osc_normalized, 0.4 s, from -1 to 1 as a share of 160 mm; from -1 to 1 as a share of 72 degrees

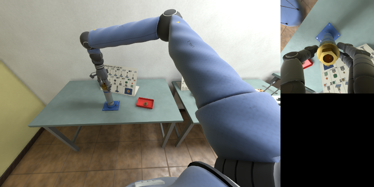R 806 75 226, 0 -1 -100, 89 46 -1, 56, tips 0 -39 176, 15 40 178, -15 39 179. Base. Head -16 41. Camera 139 -26 704, 72 -21 -66, -28 -96 0

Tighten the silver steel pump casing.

[0.007, -0.004, 0.007, 0.001, 0.000, 0.571, 0.18, 0.000, -0.011, 0.000, 0.000, 0.007, 0.000, 0.000, 0.008, -0.003, 0.000, 0.000, 0.000, 0.000, 0.000]
